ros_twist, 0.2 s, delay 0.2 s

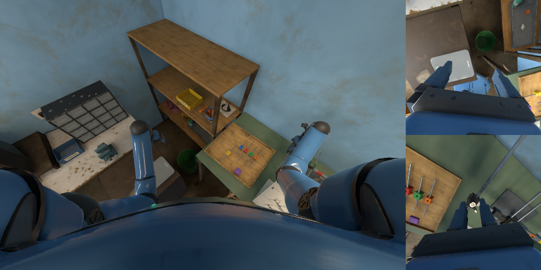R 445 -578 155, 0 0 -100, -4 -100 0, 30. L 477 273 208, 17 2 -98, 32 -95 3, 94. Base. Camera 98 -2 925, 51 -1 -86, -3 -100 0

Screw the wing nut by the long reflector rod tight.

right_twist: {linear: {x: -0.001, y: -0.002, z: 0.003}, angular: {x: 0.00, y: 0.01, z: 0.02}}
right_gripper: {position: 0.000}
left_twist: {linear: {x: 0.000, y: 0.000, z: 0.000}, angular: {x: 0.00, y: 0.00, z: 0.00}}
left_gripper: {position: 0.094}
cmd_vel: {linear: {x: 0.000, y: 0.000}, angular: {z: 0.00}}
